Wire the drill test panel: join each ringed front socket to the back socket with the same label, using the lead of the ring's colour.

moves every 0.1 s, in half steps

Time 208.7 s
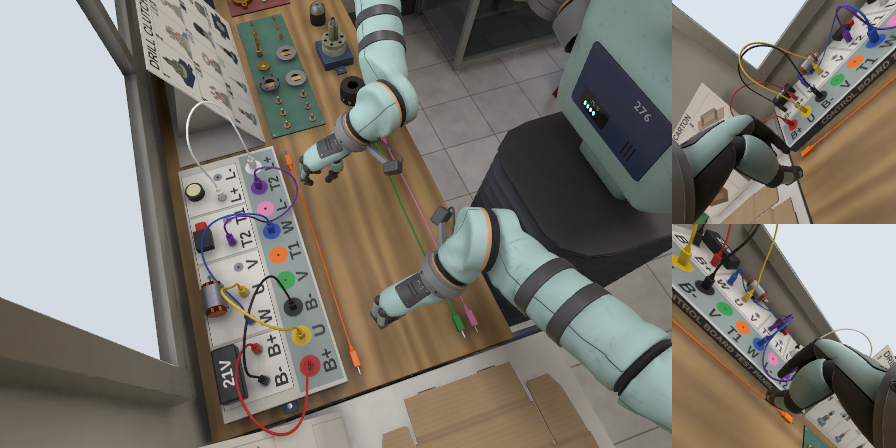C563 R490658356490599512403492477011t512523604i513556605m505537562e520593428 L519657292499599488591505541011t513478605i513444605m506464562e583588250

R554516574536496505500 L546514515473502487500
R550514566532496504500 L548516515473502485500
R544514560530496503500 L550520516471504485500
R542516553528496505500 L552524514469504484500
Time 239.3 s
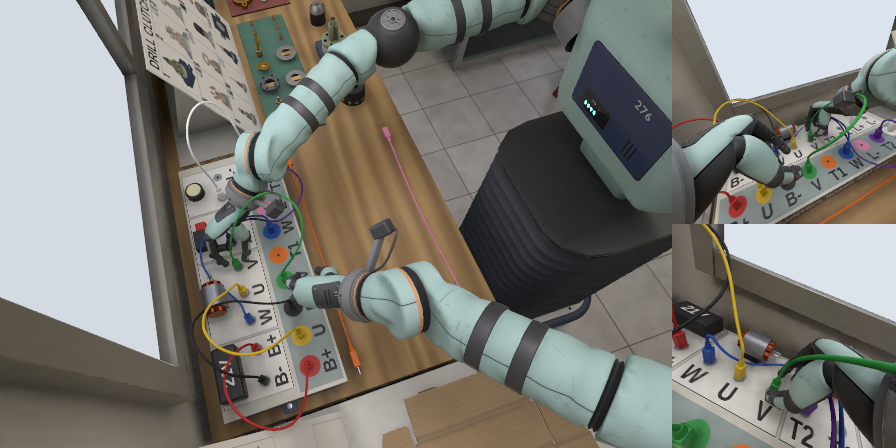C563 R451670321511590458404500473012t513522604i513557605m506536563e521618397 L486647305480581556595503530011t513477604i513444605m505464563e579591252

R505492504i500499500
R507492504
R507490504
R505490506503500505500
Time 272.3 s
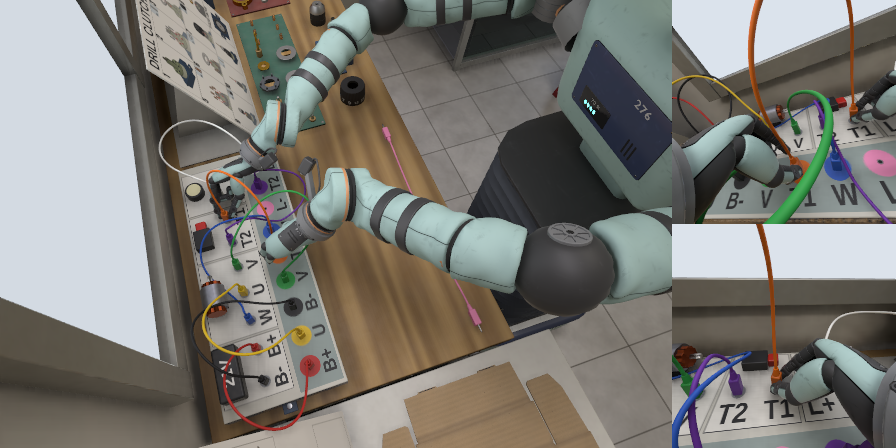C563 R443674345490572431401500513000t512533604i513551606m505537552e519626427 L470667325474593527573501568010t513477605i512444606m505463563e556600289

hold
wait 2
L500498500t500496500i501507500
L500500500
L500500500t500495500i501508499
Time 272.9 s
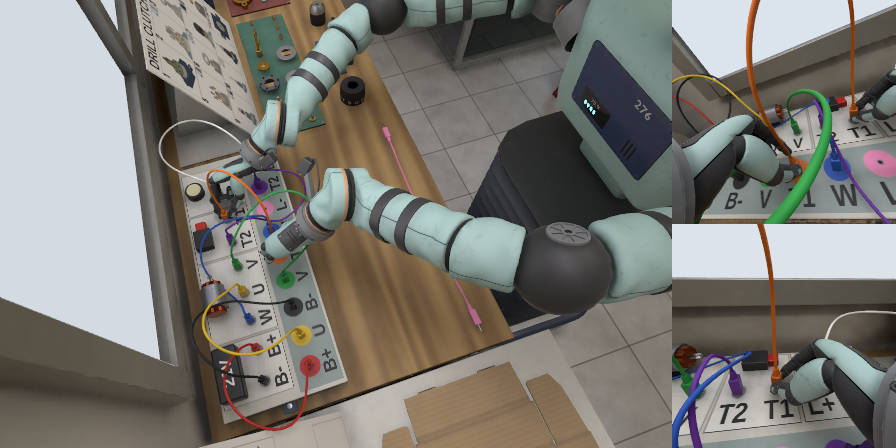C563 R443674345490572431401500513000t512533604i513551606m505537552e520626427 L469668326474593527573500568006t513474605i513448606m505463563e555600289

L499500502t500495500i501508499
Lt500495500
Lt500495500i500501500
Lt500499500i500502500
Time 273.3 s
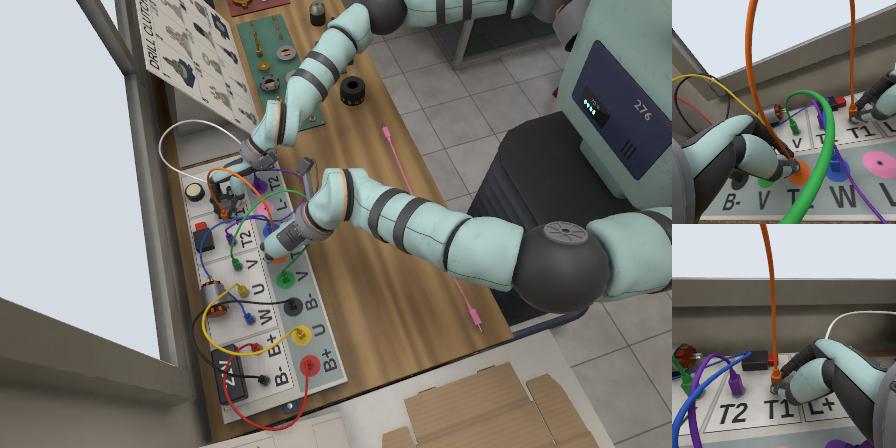C563 R443674345490572431401500513000t512533604i513551606m505537552e520626427 L469668326474593527573500568000t513470605i514453606m505463563e555601290

Lt500494497i501508497m500500499
Lt501488495i503515494m500500497
Lt501484494i503518492
Lm500500497
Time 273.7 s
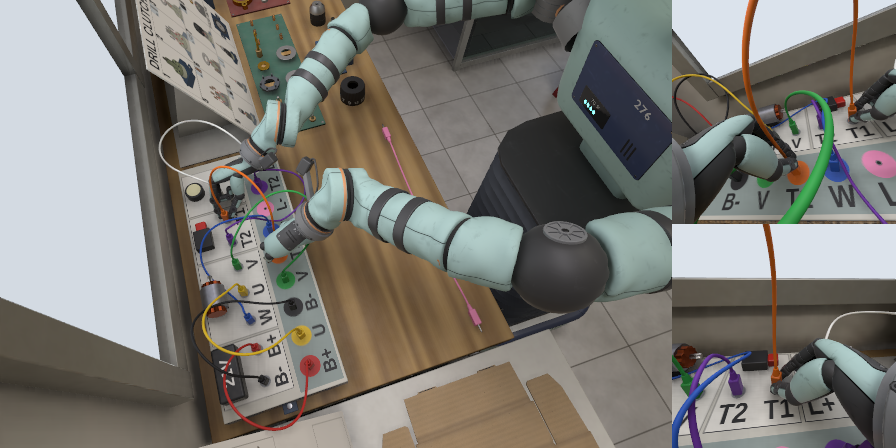C563 R443674345490572431401500513000t512533604i513551606m505537552e520626427 L469668326474593528573500568000t513465603i516461603m505463560e555601290

Lm500500497
hold
Lm500500497
hold
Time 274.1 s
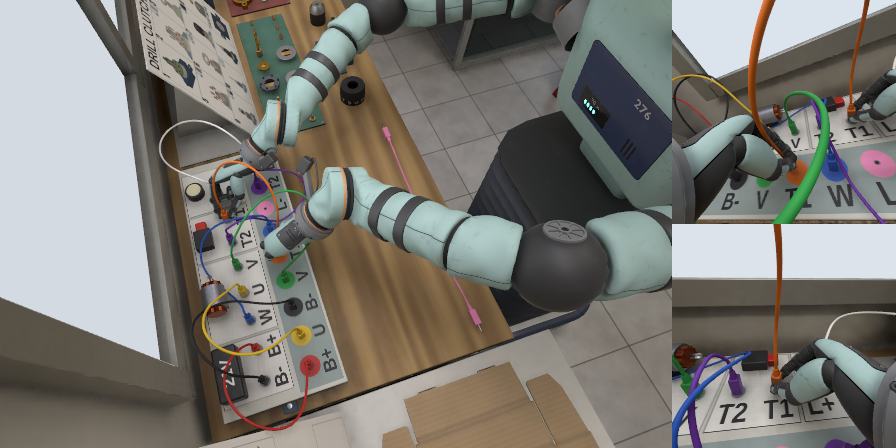C563 R443674346490572431401500513000t512533604i513551606m505537552e519626427 L469668326474593528573500568000t510466603i516462603m505463557e555601290

Lm500500498
Lt504487495m500500498
Lt504485494i501512494m500500498
L504500495t504483493i501514493m500500498
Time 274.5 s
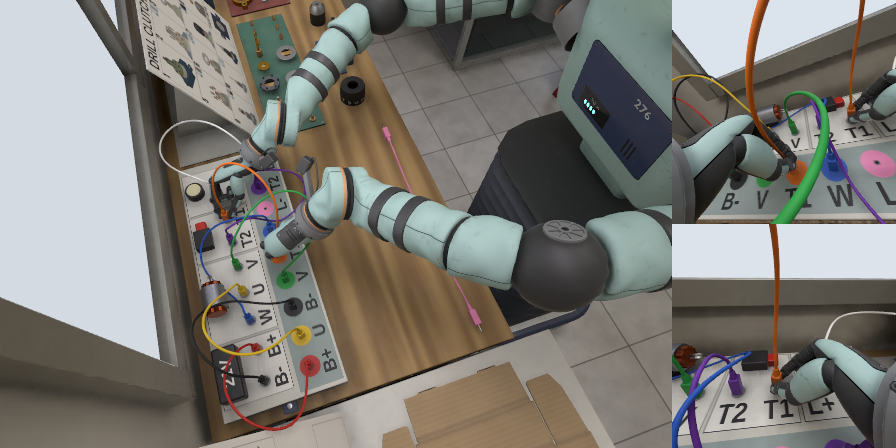C563 R443674346490572431401500513000t512533604i513551606m505537552e520626427 L469668327474593528573500568000t510466603i516461603m505463554e555601290

L504504495t505482492i502515492m500499498
L502512494
L501522496
L501532496
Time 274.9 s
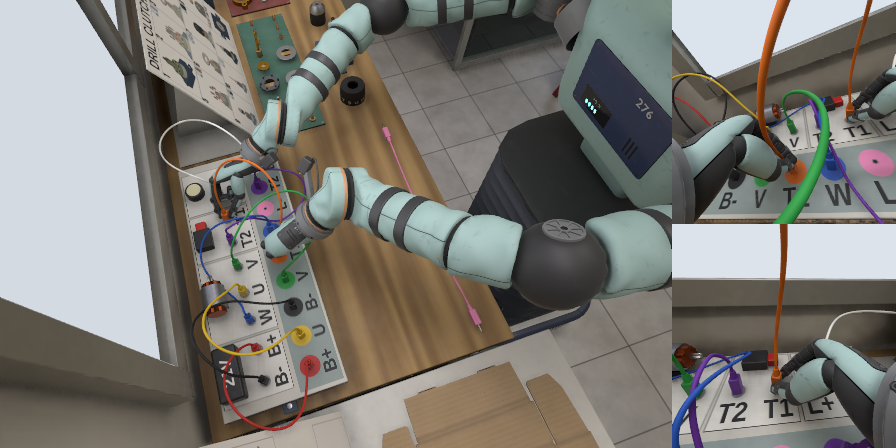C563 R444674346490572431401499513000t512534603i513551606m505537553e520626426 L469669327473592528573501568000t509464602i515464603m505462553e555602290

L500538494
L501528492e495518509
L501520490e498506506
L501514490
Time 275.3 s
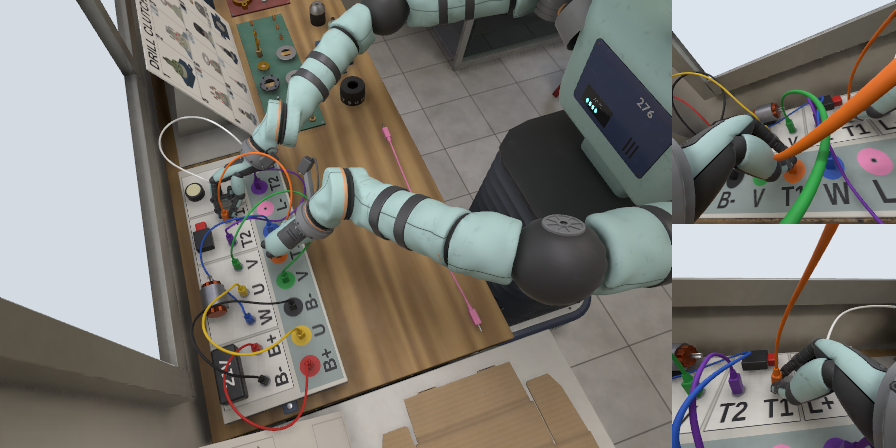C563 R444674346490572431401499513000t512534603i513551606m505537552e519626426 L469669327474592528573500568000t509463602i515464603m505462553e555602291

L502508488
hold
L503508490
hold
hold
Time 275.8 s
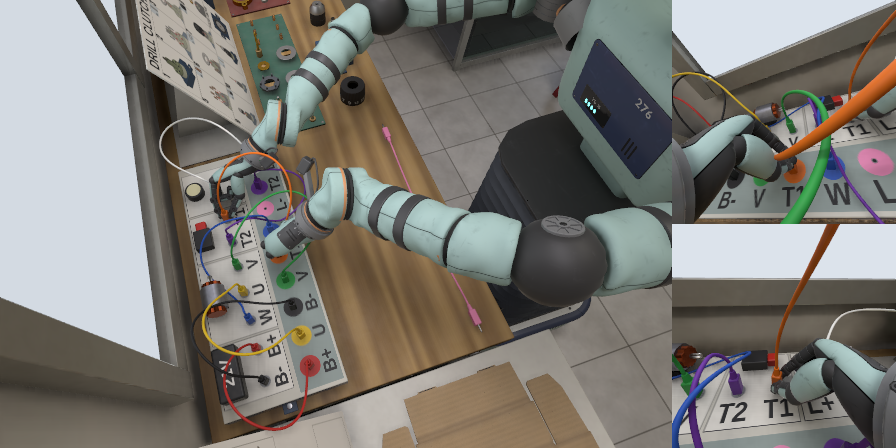C563 R444674346490572431401500514000t512534603i513551606m505537552e519626426 L469669327474592528573500568000t509464602i515464602m505462553e555601291

hold
Rt506532481 Li502512493
Rt504522489i505472486m500500502 Lt505492497i500504498m500501503
Rt501503498i501490496m500499506 Lt504505501i498490502m500500505
Rt501490501i500503499m500498507 Lt504512502i497481503m500501508
Rt501489501i500505499m500500508 Lt505511502i497478503m500501507
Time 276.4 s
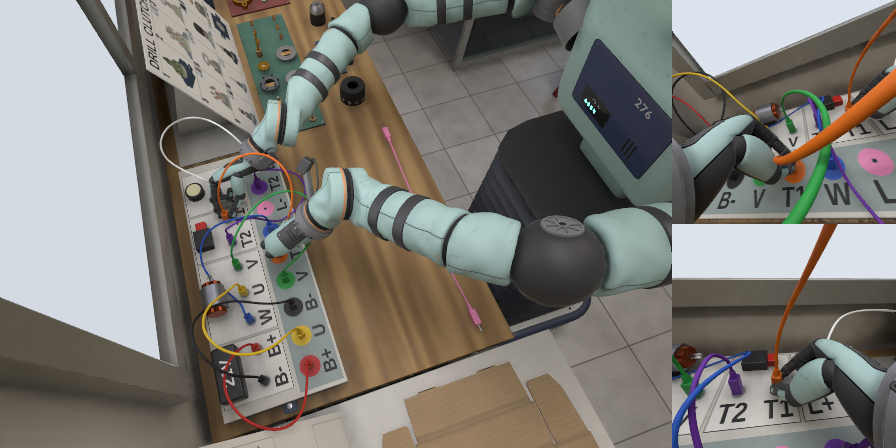C563 R443674346490572431401500514000t512531604i513552606m505536557e519626426 L469669327474592528574500568000t508470603i515464601m505463558e555601291

Rt501489501i500505499m500501506 Li496474504m500500505
Rt500495501i499503500m500502505 Li496472505m500500502
Rt500499500i499501500m500501504 Li496470505
Ri500499500 Li496475503
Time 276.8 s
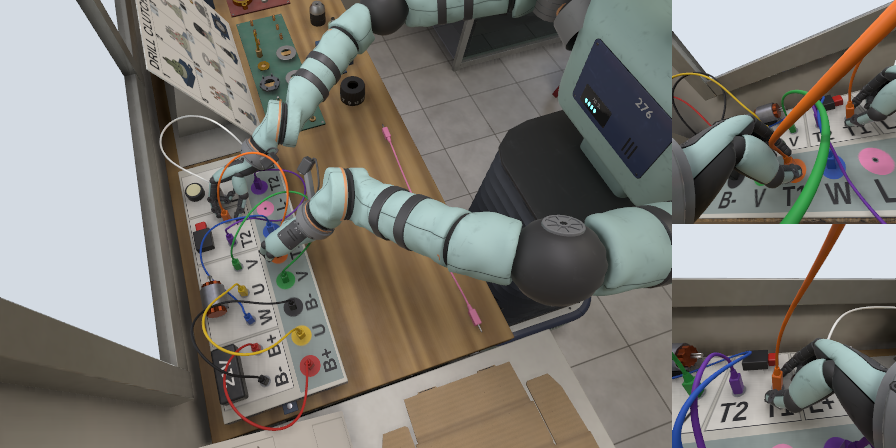C563 R444674345490572431401500514012t513522605i513557605m505536563e520626426 L469670326474593527573501568011t513476604i513441605m505463562e555602291

Li499495501
Ri500499500 Li501509500
Li502512500
Rm500501500 L502494501i501509500
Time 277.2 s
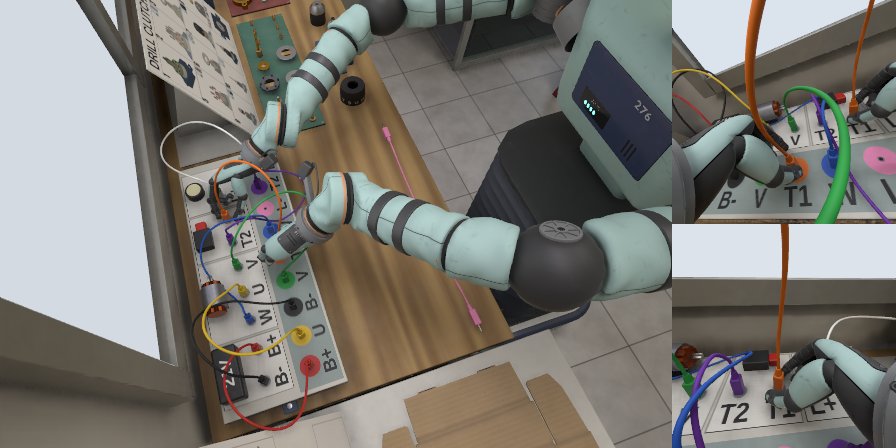C563 R443674345490572431401500514011t513523604i513556605m505537565e519626427 L469671326474593527573501568013t513477604i512440605m505464562e555602291

Rm500500499 L503494499
L503494499
Rm499500498 L503492499
R503494503 L503492499504504501500
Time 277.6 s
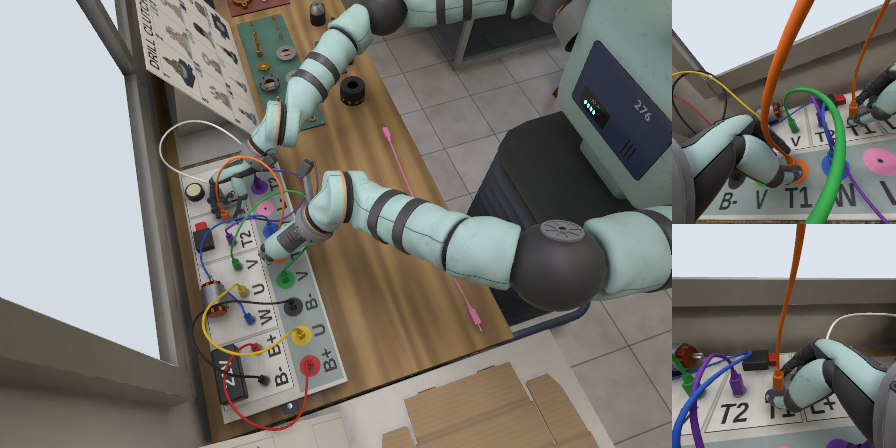C563 R443674345490572431401500514011t513523604i513556605m505537563e520626427 L469670326474593527573500568010t513477605i513444606m505464562e555601290

R503492505500496500500 L504494495511512506500
R501490504498492499500 L507496492517520512500
R501488503498490499500 L507498490521524513500
R503490503500490500500 L507500490521526513500
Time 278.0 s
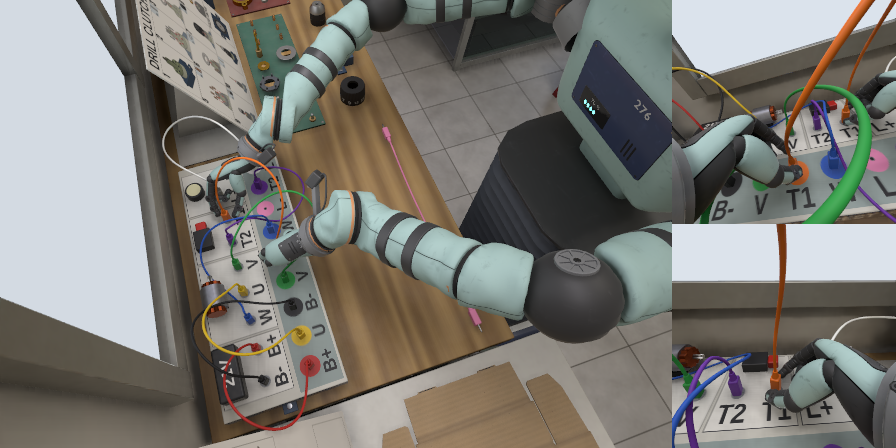C563 R443673346494572430400500509011t513523604i513556605m505537562e519624427 L469669325472587541582499558010t513477605i513444606m505464562e558602281

R503490505498490499500 L505502491521526513500
R501490503497490501500m501500500 L504504495521524513500
R502492501499492502500 L504508499521522513500
R504494499500494500500 L504510501520520510500
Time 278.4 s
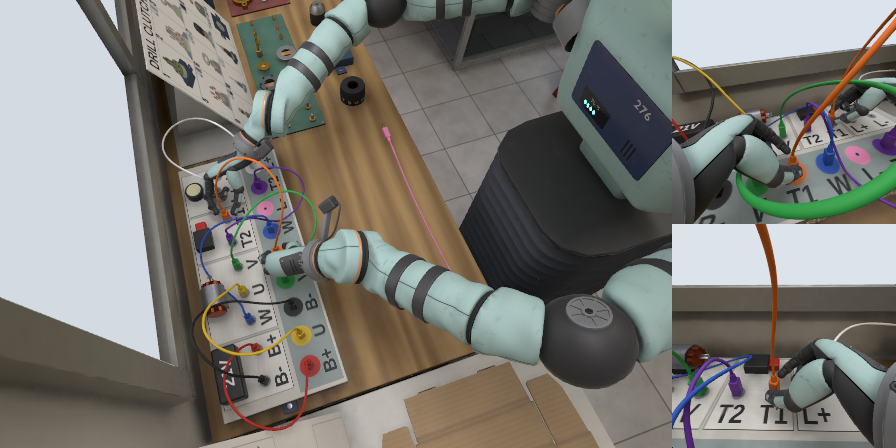C563 R443671346498571430400499502011t513523604i513556605m505537562e519622427 L469670325474576559591499541010t513477605i513444606m505464562e561609272

L503506499514516509500
R506496500500498500500 L504502501509510505500
hold
hold
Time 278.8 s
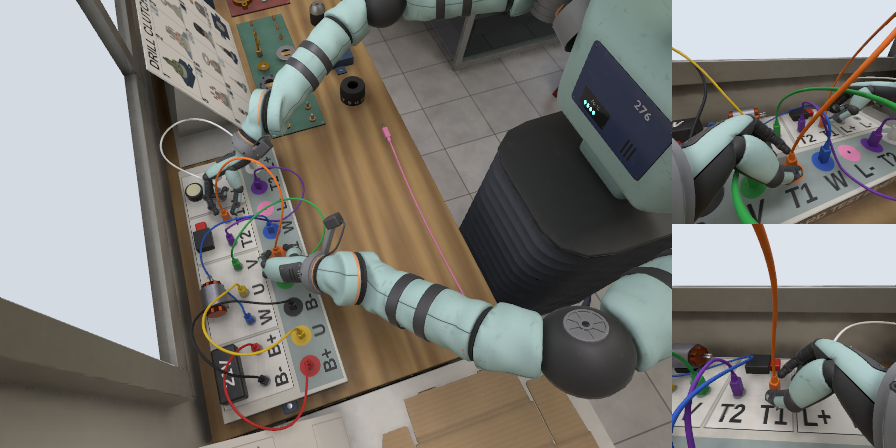C563 R443671346500571430400500500011t513523604i513556605m506537562e519622427 L469671325476571567594500534010t513477605i513444606m505464562e562611271

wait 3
Rm499500500
hold
L506498502
R508498501
L506498502
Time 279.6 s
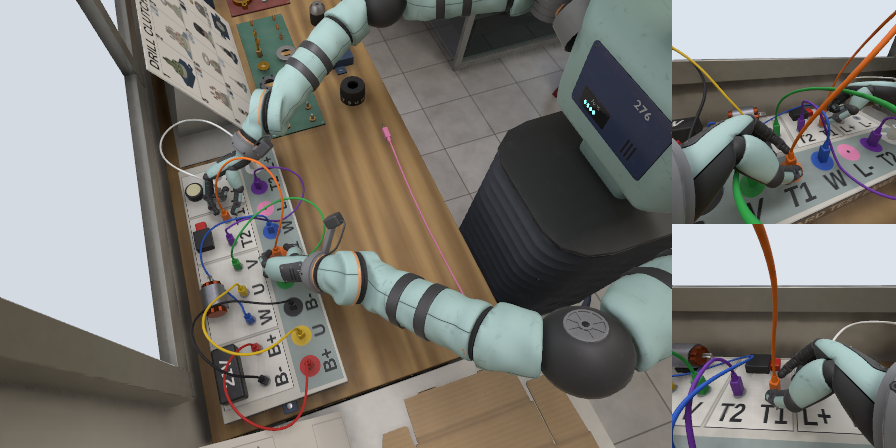C563 R443671346500571429400500500011t513523604i513556605m505537562e519622427 L469671325476571567594500534010t513477605i513444606m505464562e562611271

hold
hold
hold
R504496499m501500500
R503498499t500505500i500496500
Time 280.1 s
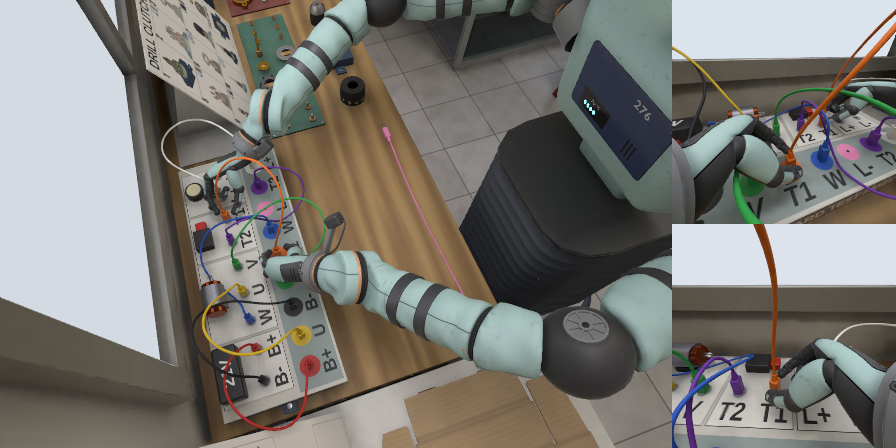C563 R443671346500571430400500500011t513523604i513556605m505537562e519622427 L470671325476571567594500534010t513477605i513444606m505464562e562611271

R501500498
Ri500496500
R504498499t500504500i501496500
R504498499t500504500i501496500
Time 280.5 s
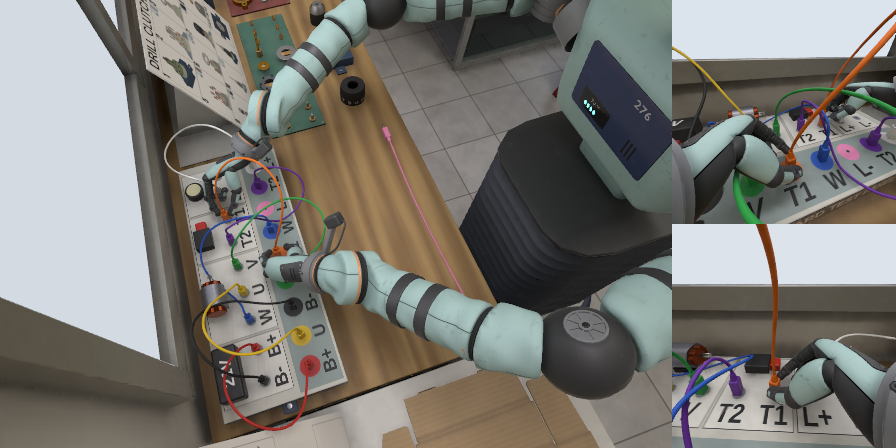C563 R442672346500571430400500500004t513527605i513551605m506537562e519623426 L470671325476571567594500534010t513477605i513444606m505464562e562611271

Rt500499500i501496500
Rt500502500i500499500
Rt500508498i500494498m500500499
Rt501513496i502489496m500500497
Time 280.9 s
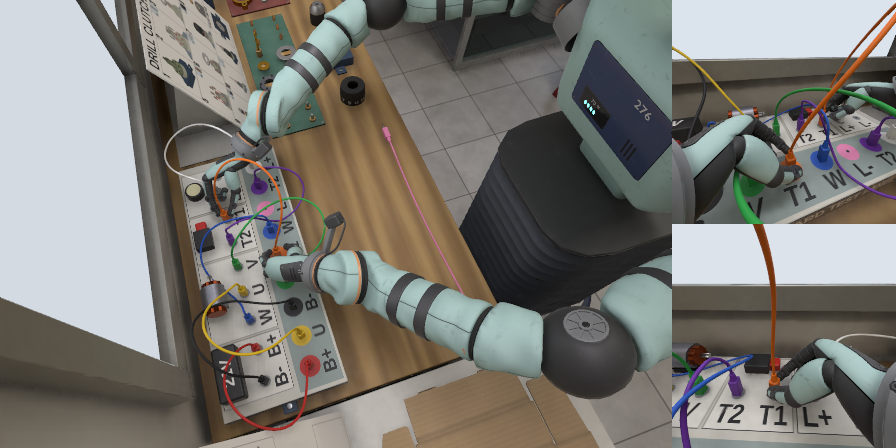C563 R442672346500571430400500500002t513528605i513549605m506537562e519623426 L470671325476571567594500534010t513477605i513444606m505464562e562611271

Rt501516495i502486495
Rt501515495i502487495m500500497
Rm500500497
Rt501519493i503483493
Rt504532483i506470483m500500497
R509498499t507543470i510460469
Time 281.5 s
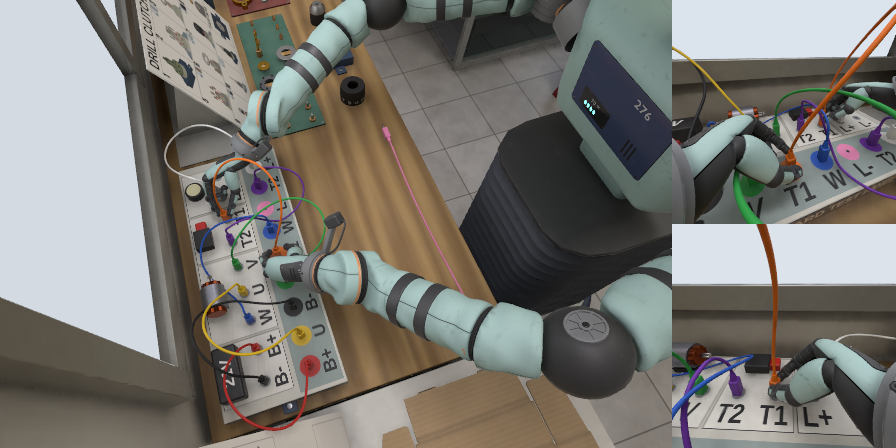C563 R442672346500571430400500500000t513530604i513548605m506537557e519623426 L470671325476571567594500534010t513477605i513444606m505464562e562611271

R509504499t507543469i510460468m500500498
R509512499m500500498
R509520499i510459467m500500498
R509526499m500500498
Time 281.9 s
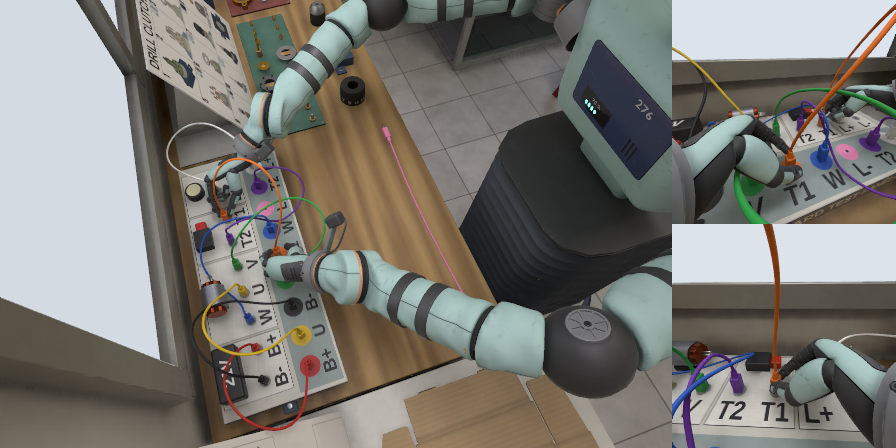C563 R443673346499570429400499500000t514533603i514550605m506537554e519624426 L470671325476571567594500534010t513477605i513444606m505464562e562611271

R507528498
R505528497
R503516497
R501504498
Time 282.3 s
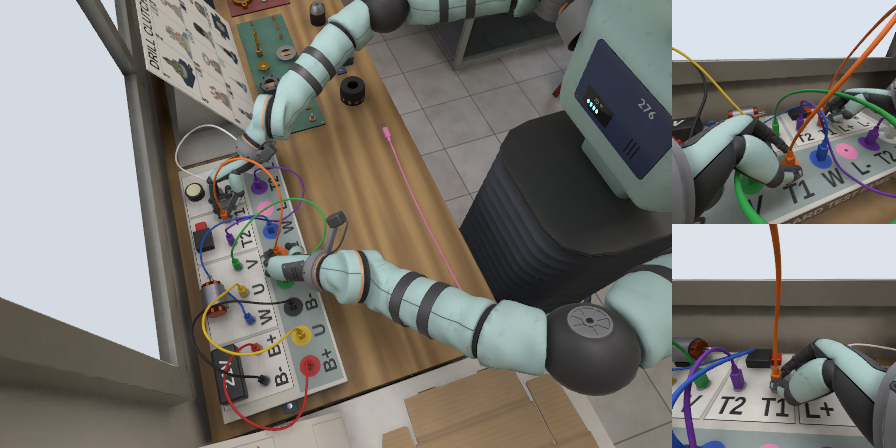C563 R444674346499571429400498500000t516535602i514553606m506537553e519625426 L470671325476571567594500534011t513477605i513444606m505464562e562612271

R501498498
R503494499
hold
hold
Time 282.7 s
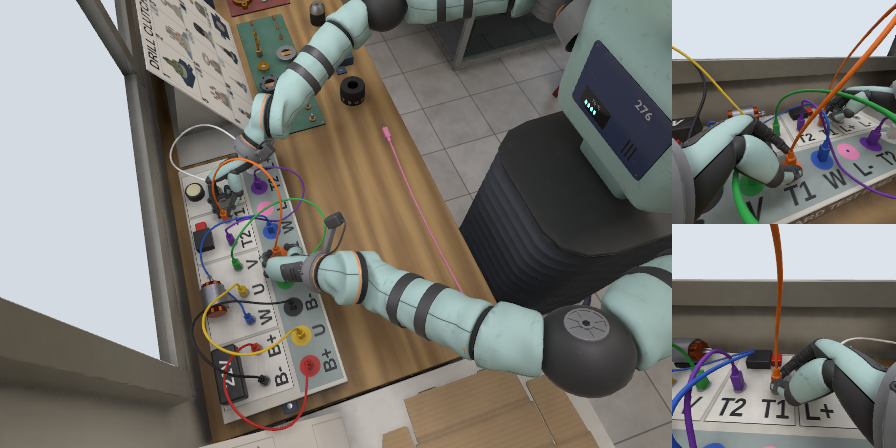C563 R443673346500571430400499500000t515535602i513552606m506537553e519624427 L470671325476571567594500534010t513477605i513444606m505464562e562611271

hold
hold
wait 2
Rt505534477i510458471
Rt501519491i505473487m500499502
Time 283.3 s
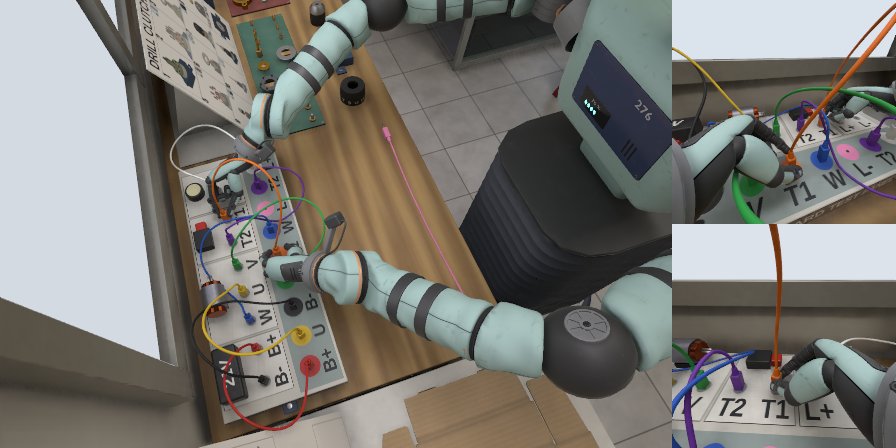C563 R443673346500571430400499500000t515535602i513552606m506537553e519624427 L470671325476571567594500534010t513477605i513444606m505464562e562611271

Rt499497501i501495498m500499506
Rt498489502i500504500m499500508
Rt498488502m499501507
Rt498489501i499505500m499501505
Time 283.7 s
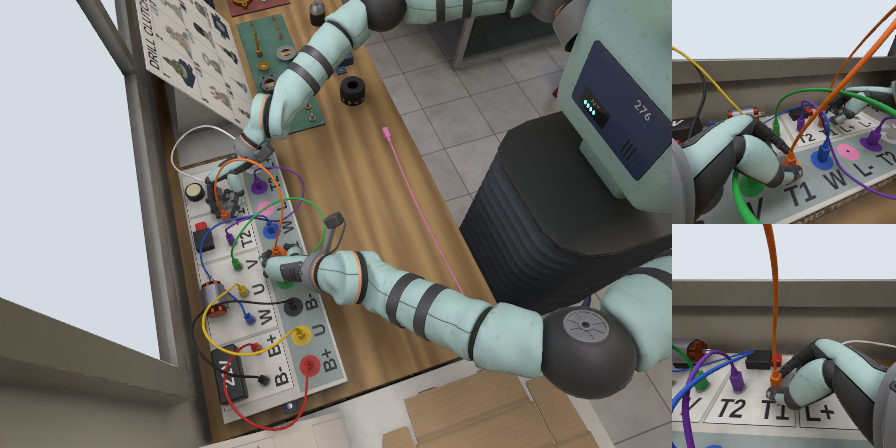C563 R443673346500571430400500500009t513524605i513555606m505536561e519624426 L470671325476571567594500534010t513477605i513444606m505464562e562611271

Rt499496500i499502500m500501504
hold
Rt500502500i500499500
hold
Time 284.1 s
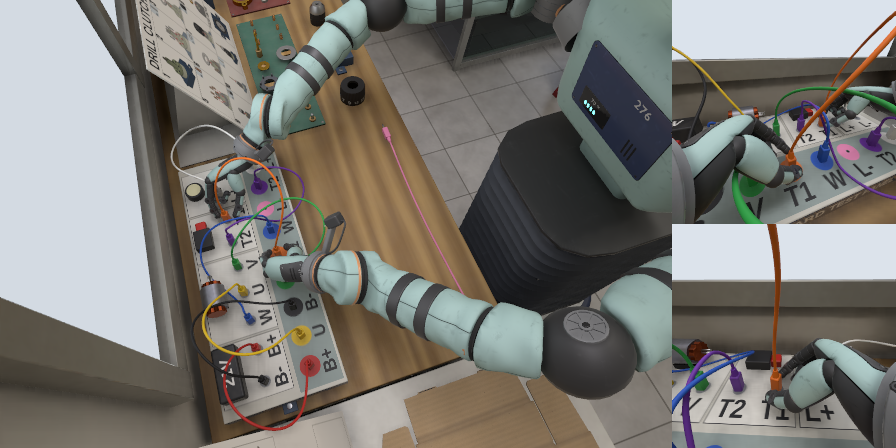C563 R443673346500571430400500500012t512522605i512556605m505537564e519624426 L470671325476571567594500534010t513477605i513444606m505464562e562611271

hold
Le503520497
Rm500500499 Le507538492
Le509544492
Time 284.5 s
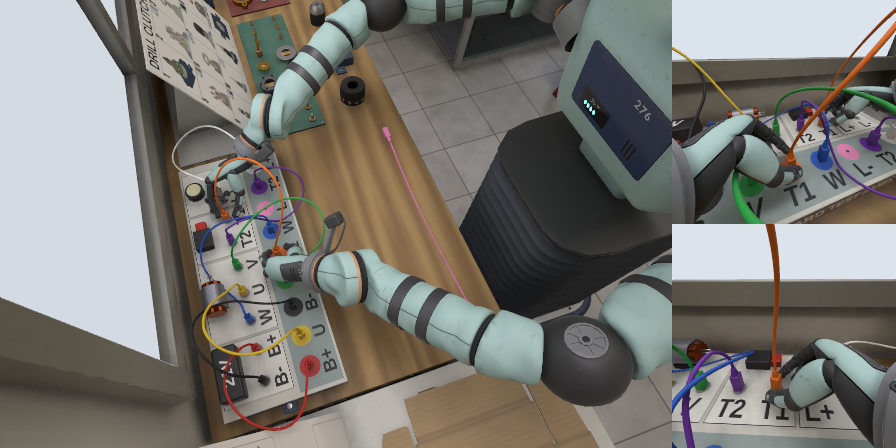C563 R443673346500571430400500500011t512523605i513556605m505537564e519624426 L470671325476571566594500534010t513477605i513444606m505464562e563615269

Rm500499499 Le508544494
R505492504m500499499e499494497 L505494497
R505486510 L506488494
R506474521 L509478486
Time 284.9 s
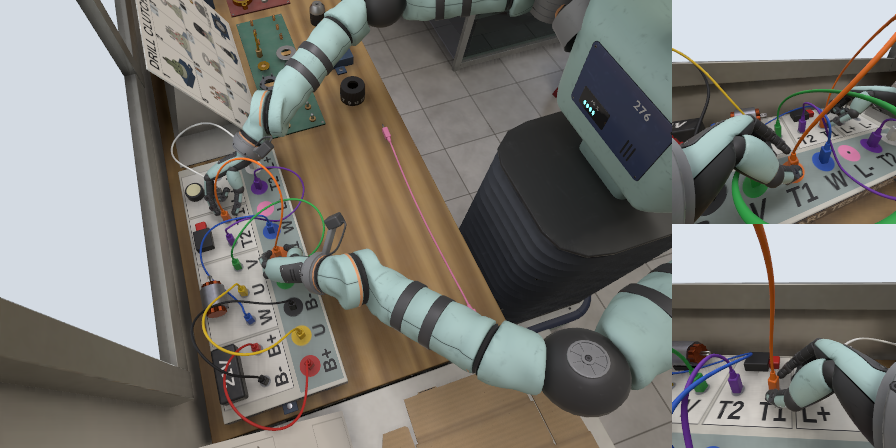C563 R443672347500571430400500500010t512523605i513556605m505536563e519622427 L470670324476571567594500534010t513477605i513444606m505464562e565620267

R507462530 L513468479
R517450533502498501500 L517450472497500501500
R526440529506498500500m500500499 L522434463496500499500
R535436524510498501500 L526426458494500498500
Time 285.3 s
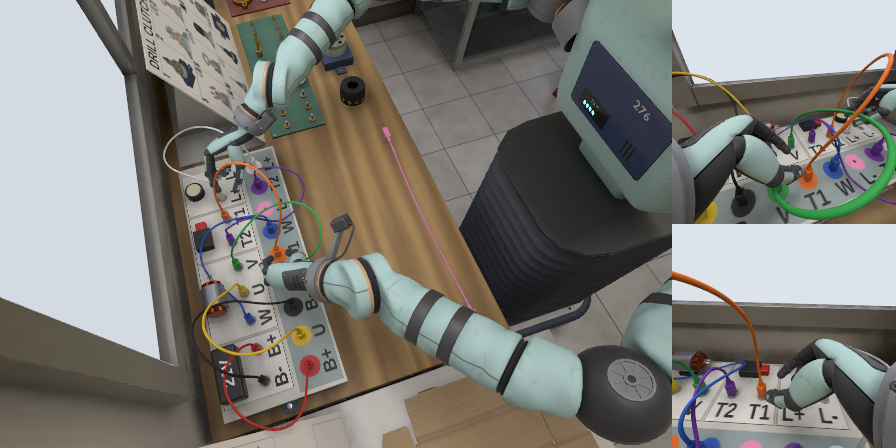C563 R446661354500573432400499499010t512523605i513556605m505536562e520615437 L473658316476572565594500534010t513477605i513444606m505464562e568612261

R540438519514498502500 L528422457494502498500
R552440523520498502500 L537430461491502495500
R564444529527496502500 L549444471485500493500
R571458533532494504500e517446533 L554460483483500495500
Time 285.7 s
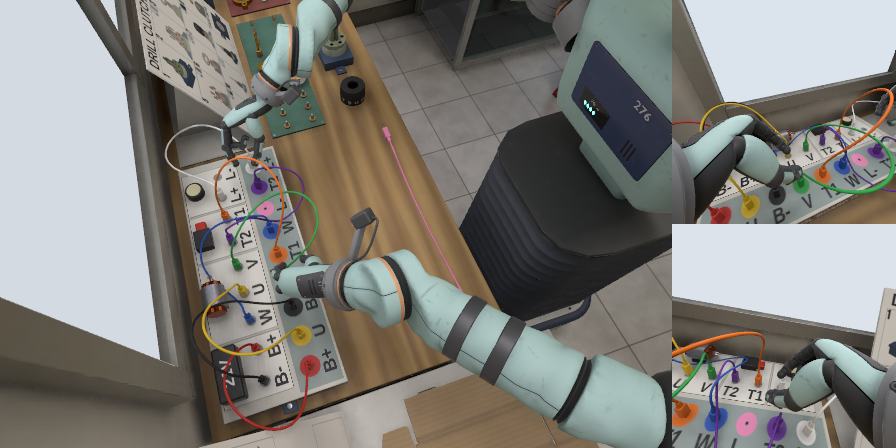C563 R458649360499584445400497497010t512523605i513556605m505536562e523604446 L482645308479578558594501534010t513477605i513444606m505464562e576600253

R573476534534494505500e516452524 L556476495483500495500
R569490532535494503500 L563488499478500491500
R568498532537494503500 L568494498474502490500
R566506531537494503500 L570504497470502488500
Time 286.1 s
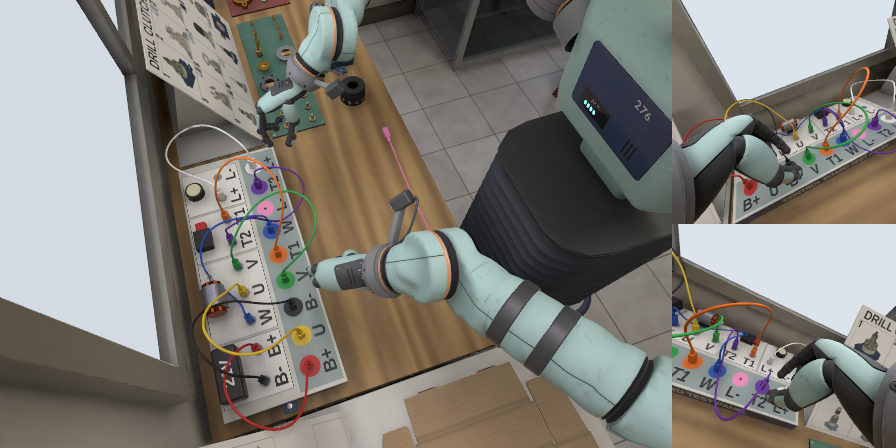C563 R473648369497595469401494492010t512523605i513556605m505536562e527595452 L496643307484589543594501533010t513477605i513444606m505464562e582592250

R564512531535494503500 L568512498466500487500
R559514527533496502500 L563518499466500487500
R553516525530496503500 L559522500466500487500
R551518525530496503500 L558524497464500487500
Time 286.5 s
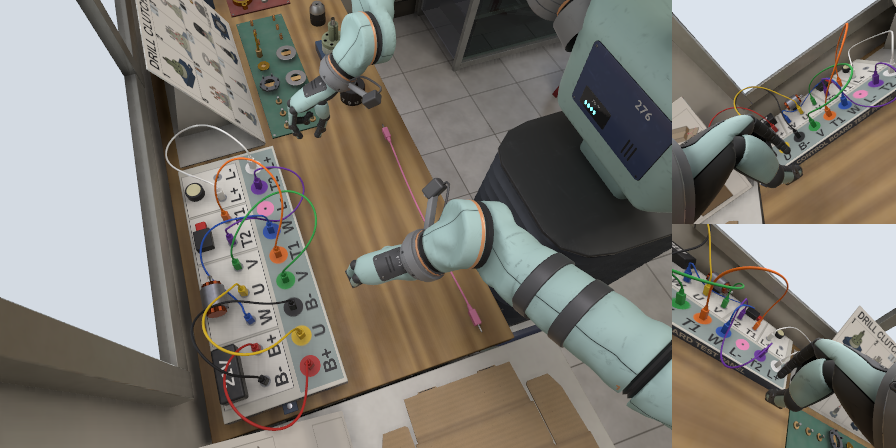C563 R485652376494600492401493487010t512523605i513556605m505536562e528592454 L510648306492598519594501533010t513477605i513444606m505464562e584587250

R551516525529496503500 L559524498464500487500
R552518523529496503500 L559524500466500487500
R552518523529496503500 L557524499466500487500e478480529
R549516524529496503500 L557526499466500487500e473476538
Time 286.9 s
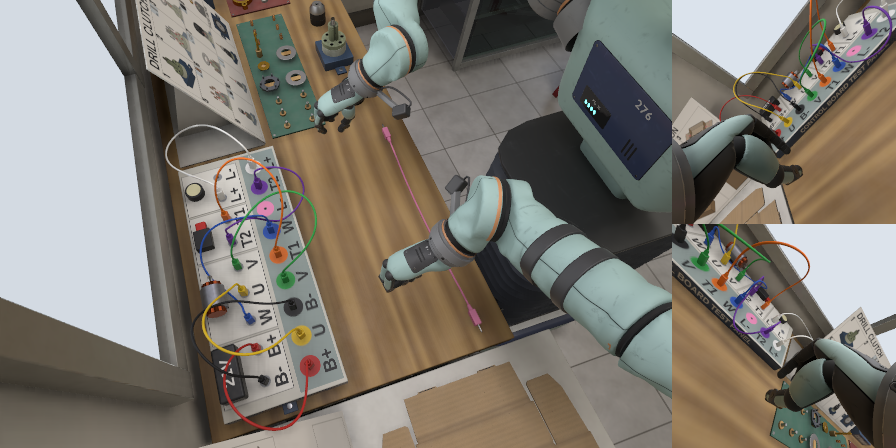C563 R496656382491599513402493483010t512523605i513556605m505536562e528591452 L523654304501600493594501533010t513477605i513444606m505464562e581582255

R551518525529496503500e490490478 L559526500464500487500e468482540
R551520525529496503500 L559528500464500487500e465488544
R551518525529498503500 L559526500466500487500e465484552
R555524526530496503500 L559530498466500487500
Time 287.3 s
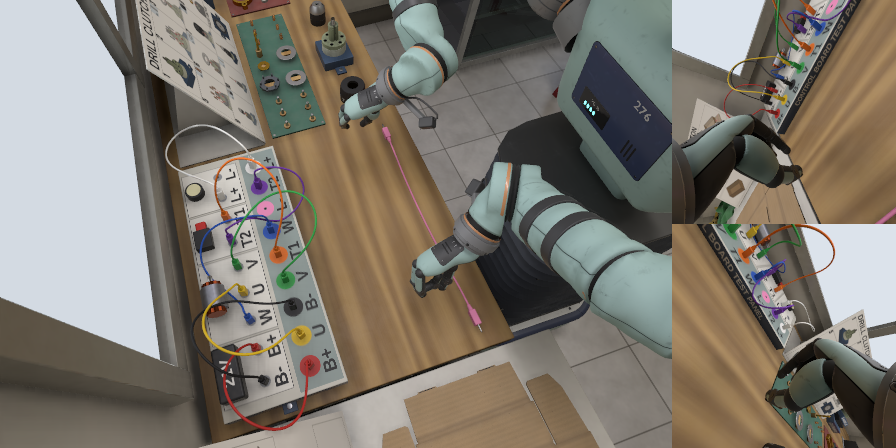C563 R507661388488593534402495479010t512523605i513556605m505536562e526589447 L536661303510594468595501533010t513477605i513444606m505464562e574578264

R555528526532496504500 L559532498466500487500
R553532525534496505500 L559536500466500487500
R555538526535496503500 L559542498466500487500
R553540523533496502500 L556542497468500488500
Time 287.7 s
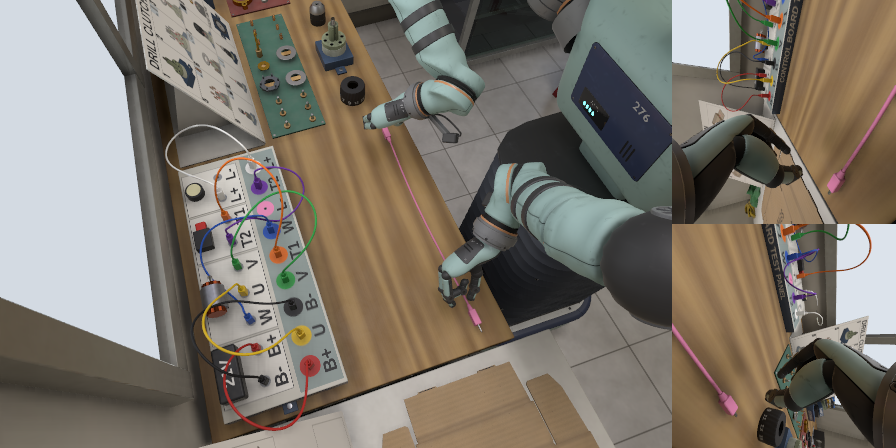C563 R518669395483581556403498474010t512523605i513556605m505536562e521590433 L549669301518581445595501532010t513477605i513444606m505464562e565577281

R548540521530496503500 L551540497470500488500
R537530516524498503500 L540530498478500491500
R524518510516500503500 L528518498487500496500e483524533
R513508504508500501500 L517508499492500498500
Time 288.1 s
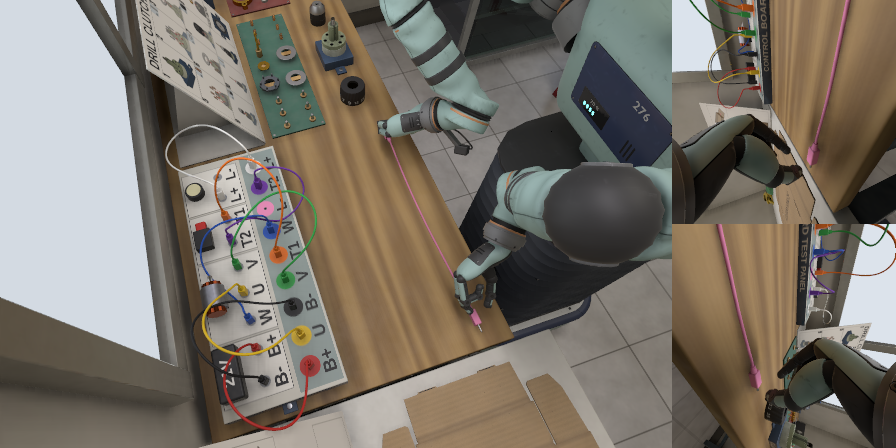C563 R524675399480571568404499472010t512523605i513556605m505536562e519593416 L556675300522571433595501532010t513477605i513444606m505464562e558583296

L506502500
R504498501
hold
hold
hold
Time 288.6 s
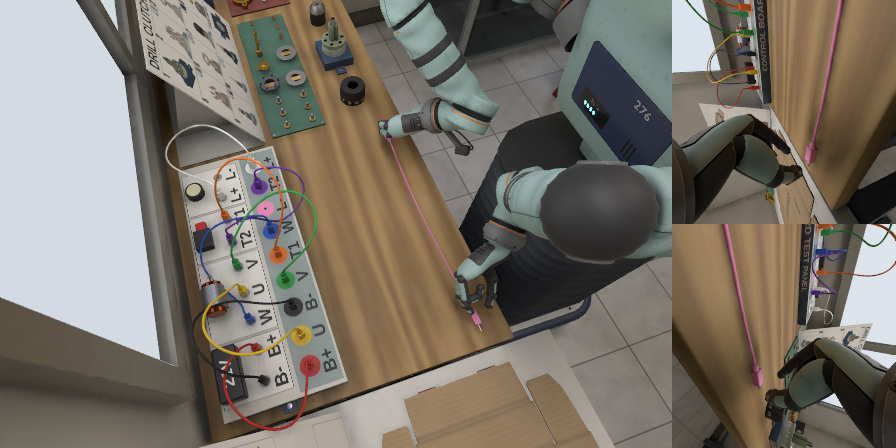C563 R525675399480571568404500472010t512523605i513556605m505536562e519593415 L556675300522570433595501532010t513477605i513444606m505464562e558583297

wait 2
R501498498 L500498500
hold
R500496500
hold
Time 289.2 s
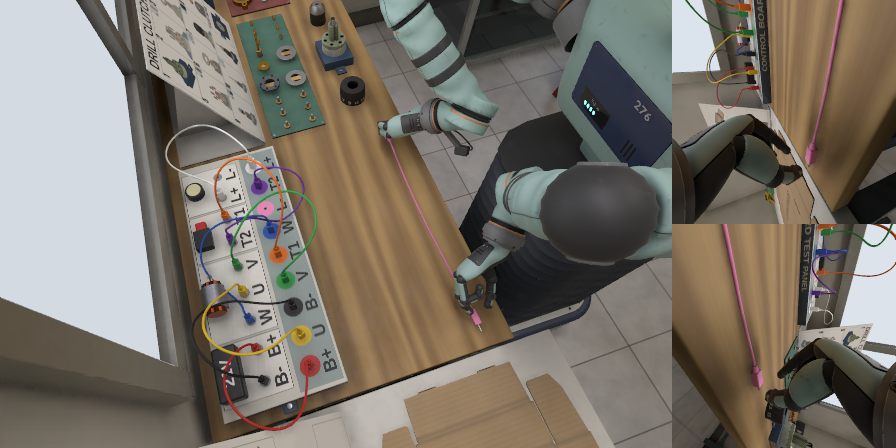C563 R524676399480571568404500472010t512523605i513556605m505536562e519593415 L556676300522570433595500532010t513477605i513444606m505464562e558583296

hold
R503504499 L502504501
R501512498500502500500 L500512500500498500500
R499520497 L501520498
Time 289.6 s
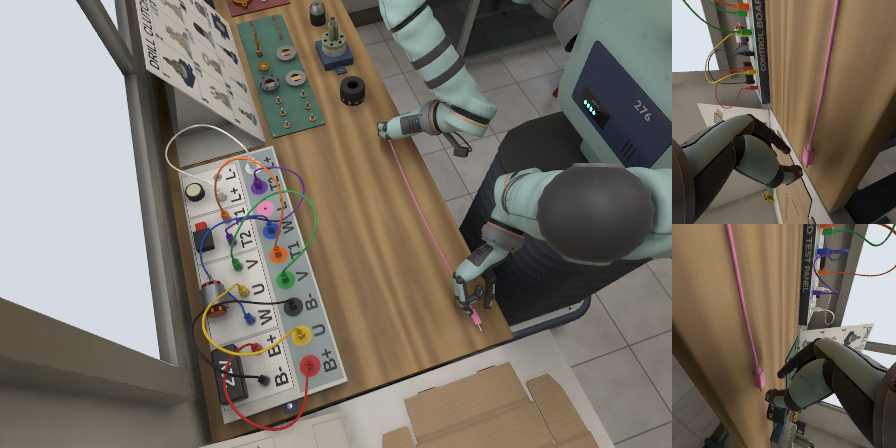C563 R524677398481571568404500473010t512523605i513556605m505536562e519594415 L556677300523570433595500532010t513477605i513444606m505464562e557585297

R499526497 L500528500
R500524500 L500526500
R502518501 L500516500
R504510501 L502510501
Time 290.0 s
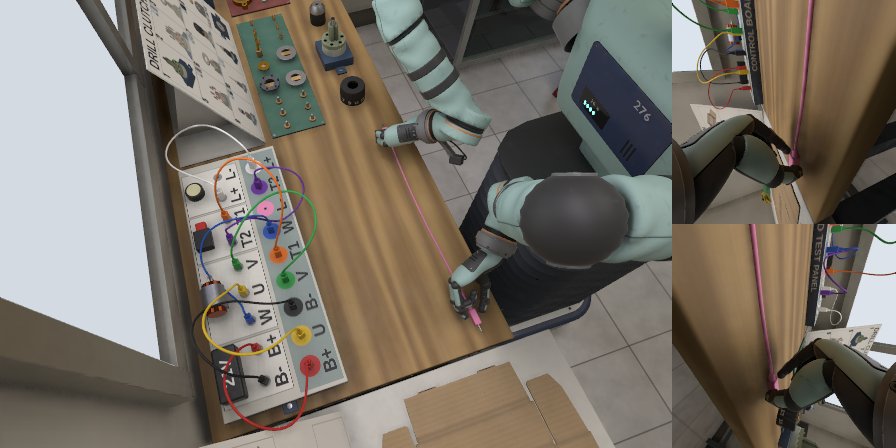C563 R524683398481571568404500473010t512523605i513556605m505536562e518599413 L556683300523570433595500533010t513477605i513444606m505464562e556590298

R503502499
L503500499
R503498499
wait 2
Rt501506500i501495500 Lt501496500i501506500
